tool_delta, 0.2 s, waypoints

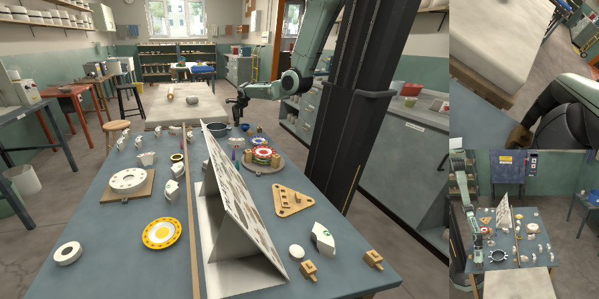R 72 476 1231, 0 100 0, -15 0 99, 12, tips 19 34 149, 20 78 150, 8 53 90, -13 49 80. Base. Camera 501, 0 48 88, 100 1 0

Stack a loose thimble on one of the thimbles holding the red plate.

R500500500499499499494t500503500i501495500m500501500r500500501 B501500500
